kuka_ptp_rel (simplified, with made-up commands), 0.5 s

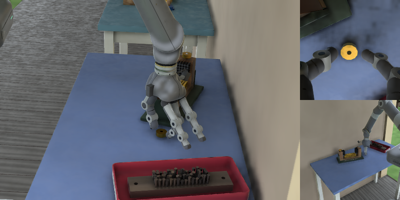R joints 17 54 6 98 -19 33 40, 602 -123 32, 0 0 -100, 60 -80 0, 42, tips 0 -34 176, 30 125 157, 0 31 178, -30 125 157. Torso joints 851. Camera 414 -1291 729, 11 88 -46, 99 -11 4

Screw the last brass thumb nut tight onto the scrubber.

PTP_REL {A1 -0.11, A2 0.80, A3 -0.14, A4 -0.32, A5 0.11, A6 -0.56, A7 0.19}
GRIP(30.5)
SET_thumb({thumb_x 0.0, thumb_y 4.1, thumb_z 0.0})
SET_middle({middle_x 0.0, middle_y -5.3, middle_z -0.1})
